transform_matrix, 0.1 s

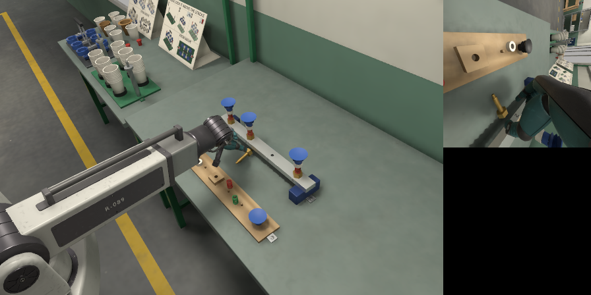R 612 343 68, 67 6 -74, -40 87 -28, 24, tips 15 18 122, 15 78 123, 6 37 87, -9 32 79, -18 32 70. Base. Camera 396 -449 862, 14 71 -69, 94 -32 -13
matrix: -0.628 -0.395 0.670 0.612 -0.481 0.874 0.065 0.343 -0.612 -0.282 -0.739 0.068; gripper: 0.024; thumb: 0.015 0.018 0.122; index: 0.015 0.078 0.123; middle: 0.006 0.037 0.087; ring: -0.009 0.032 0.079; little: -0.018 0.032 0.070
base: 0.000 0.000 0.000

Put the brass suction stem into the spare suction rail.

matrix: -0.579 -0.317 0.751 0.621 -0.423 0.904 0.055 0.349 -0.697 -0.286 -0.658 0.052; gripper: 0.019; thumb: 0.015 0.019 0.122; index: 0.015 0.081 0.123; middle: 0.006 0.036 0.087; ring: -0.009 0.031 0.077; little: -0.017 0.032 0.070
